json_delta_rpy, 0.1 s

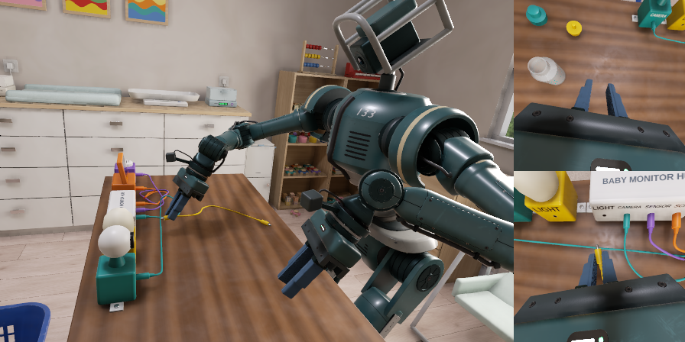R 555 -108 57, 52 13 -84, 24 -97 0, 11. L 411 327 136, 56 -12 -82, -22 -98 0, 26. Base. Camera 641 738 476, -33 -89 -32, -94 32 9

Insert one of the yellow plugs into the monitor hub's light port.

{"right": {"position": {"x": 9.3, "y": -0.7, "z": -4.0}, "rotation": {"roll": 0.0, "pitch": 0.1, "yaw": -3.5}, "grip": 0.00}}
